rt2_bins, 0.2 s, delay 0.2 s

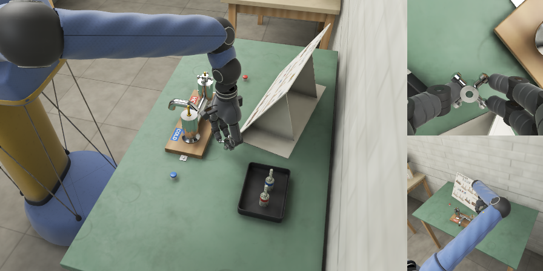R 870 -217 80, 1 0 -100, -63 78 -1, 30, tips 0 -27 176, 15 26 178, -15 26 178. Base. Camera 977 -978 894, -16 68 -72, 98 20 -3

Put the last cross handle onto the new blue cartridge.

0 110 135 155 128 128 128 229 128 128 128 128 128 128 128 128 128 128 128 128
